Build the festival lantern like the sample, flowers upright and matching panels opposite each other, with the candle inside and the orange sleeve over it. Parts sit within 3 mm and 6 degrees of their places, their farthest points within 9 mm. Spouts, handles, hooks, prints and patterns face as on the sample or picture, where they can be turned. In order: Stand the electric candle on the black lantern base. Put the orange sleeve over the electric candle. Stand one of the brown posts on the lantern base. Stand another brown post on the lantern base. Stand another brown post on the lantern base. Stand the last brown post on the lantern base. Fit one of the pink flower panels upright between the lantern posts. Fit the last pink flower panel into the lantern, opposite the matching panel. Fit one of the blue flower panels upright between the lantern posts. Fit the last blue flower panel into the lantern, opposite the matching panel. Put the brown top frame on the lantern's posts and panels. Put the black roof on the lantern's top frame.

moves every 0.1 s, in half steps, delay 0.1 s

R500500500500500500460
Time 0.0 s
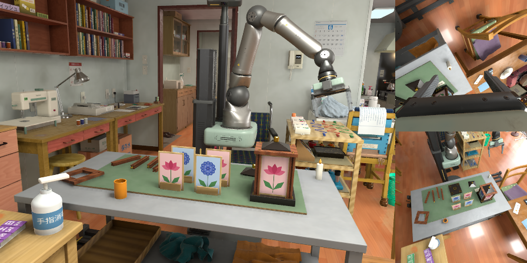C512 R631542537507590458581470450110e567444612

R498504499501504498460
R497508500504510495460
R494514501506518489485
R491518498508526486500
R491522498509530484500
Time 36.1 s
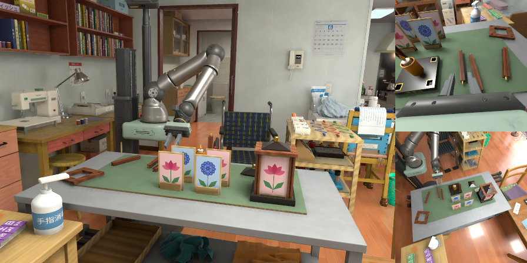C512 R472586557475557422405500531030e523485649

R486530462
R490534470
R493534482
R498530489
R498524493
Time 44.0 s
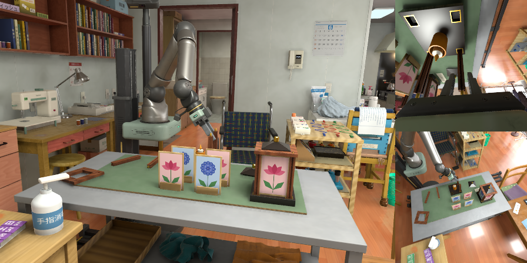C512 R519571544555582485525501597030e484461619

hold
R492490504499496504500
R482478507497490510500
R472462507495484516500
R461456508494480521500
R442470517493478522500
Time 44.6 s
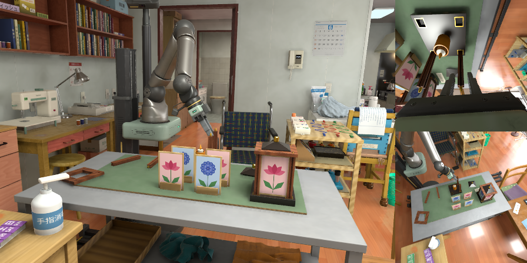C512 R514565545549586488515505599030e482457624

R423492522493478522500
R410514523492476524500
R404526525491476526500
R409530524492476527500
R416526522492474527500
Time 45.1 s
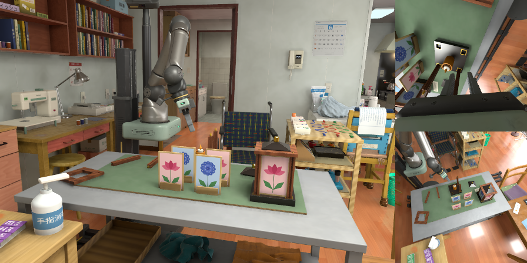C512 R491566551530595489491514599030e477453628

R426524519492474527500
R428522519492476527500
R432520517492476527500
R434520515491474526500
R436520515491474526500
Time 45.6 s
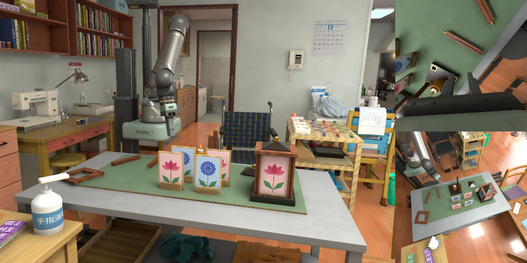C512 R470572556509599487464516592030e476452629

R436518515492476527500
R436518515492476527500
R436518515492476527500
R436516515492474527500
R438516513491474526500
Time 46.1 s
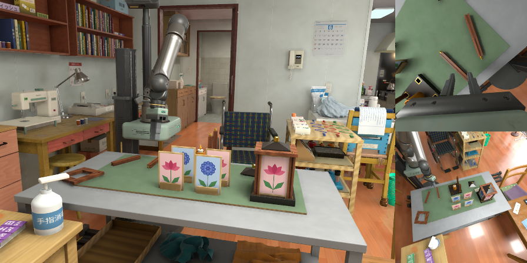C512 R453577561488597479439510579030e476452630

R438516513491476526500
R440516513492478524500
R456512509494482518500
R471508506496488512500
R486504505
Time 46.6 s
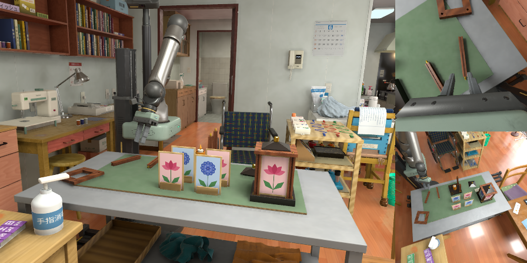C512 R437581564474591467422501563030e475452627

R496502502500500503500
hold
R501500498
hold
hold
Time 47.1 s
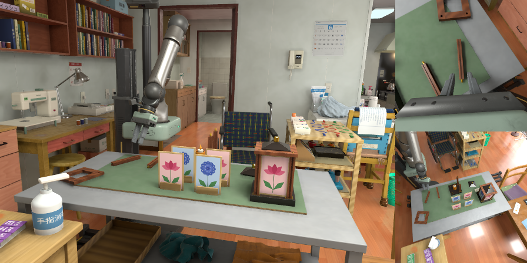C512 R437581564473591467422500563030e476453627

R495512494
R490528487
R486540482
R488546483
R490544487
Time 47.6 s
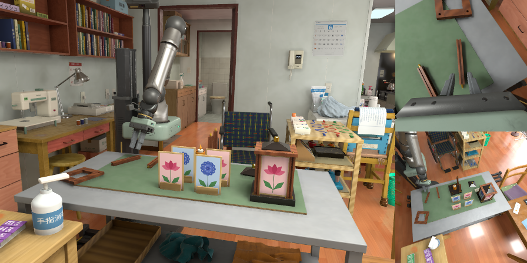C512 R434590560473591467422500563030e472457617

R493538492
R498532496
R500526497
R498516499
hold
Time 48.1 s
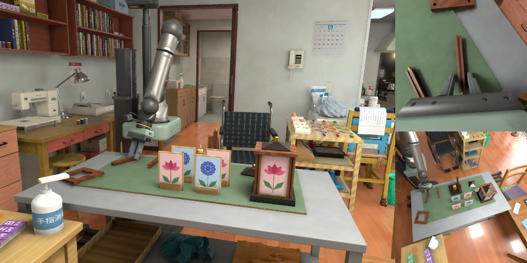C512 R433598559473591467422500563030e470462608

hold
hold
hold
R500500500500500500470
hold
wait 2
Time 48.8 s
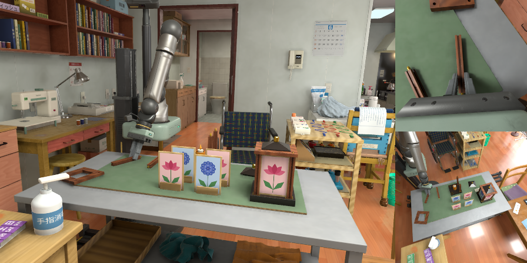C512 R433598559473591467422500563015e469462608

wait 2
R502492501502504494500
R503484502504508488500
R503476502504510481500
R506468502507512478500
R513460500509514474500
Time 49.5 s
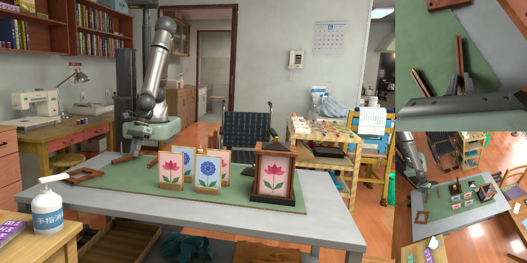C512 R434593560483595473428507569015e460456613

R526458499509516472500
R534454498510516470500
R541450496511516468500
R544452495511518468500
R544456495510518470500
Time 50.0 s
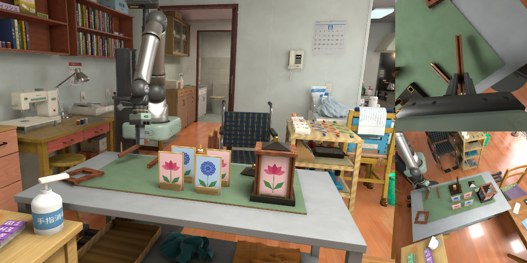C512 R444580559507598483444518581015e450449622

R545458494508516469500
R545460494510516467500
R545464494511518468500
R548468493510518470500
R548474493508516469500
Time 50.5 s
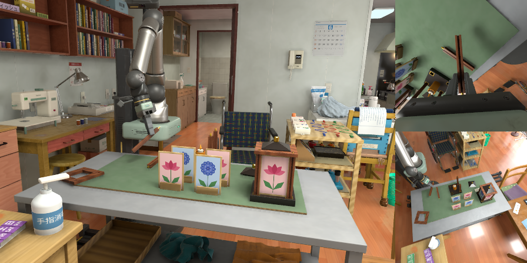C512 R456569557533594489465523591015e447448625

R549478492508516469500
R549484492511518468500
R550490493511516468500
R550494490508516469500
R553496490508518469500
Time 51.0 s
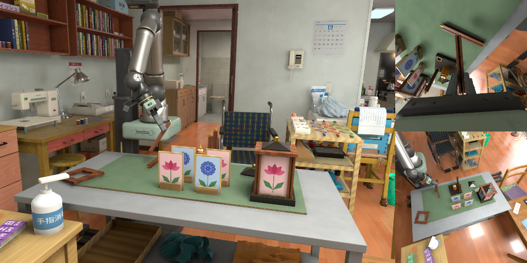C512 R470565555558581490487522597015e445450620

R556496489510518470500
R558494489510518470500
R560494487511518468500
R558494489510516467500
R560496487508516469500
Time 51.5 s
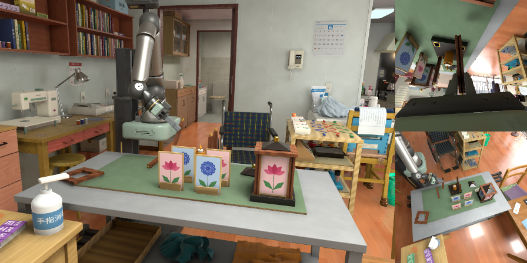C512 R486564552577562485509513599015e444454613

R558498489509516472500
R542506491509514474500
R522514494507514478500
R508518496505510484500
R501516498504506488500
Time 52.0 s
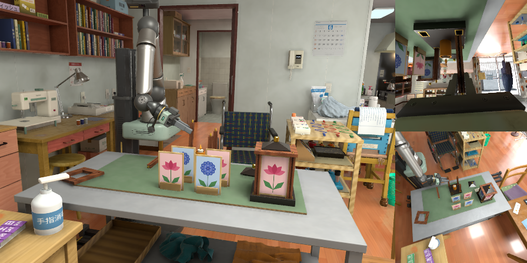C512 R496566549587544478523502597015e444460604

R500510500
R500504500500502497500
hold
hold
hold
R499504502
